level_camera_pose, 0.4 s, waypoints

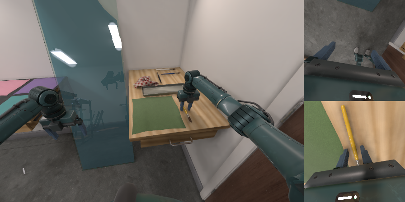R 201 476 536, 0 100 -1, 99 0 12, 36. L -363 443 325, 0 100 0, 98 0 17, 110. Base. Head -10 38. Camera 1314, 0 62 79, 100 0 0
R550619384500600499599500512036 L409611331500600500598500517110 B500500500 E500500

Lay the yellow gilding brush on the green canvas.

R550621384500600499599500511036
